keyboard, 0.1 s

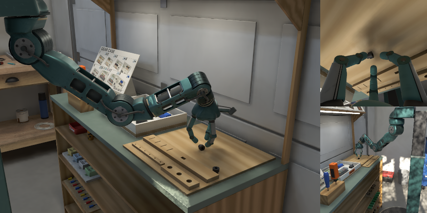R 155 493 1071, -3 100 7, -57 4 -82, 37, tips 0 -27 152, 23 13 153, -23 13 153. Base. Camera 1389, 0 32 95, 100 1 0

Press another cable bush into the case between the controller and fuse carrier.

> a1 f1
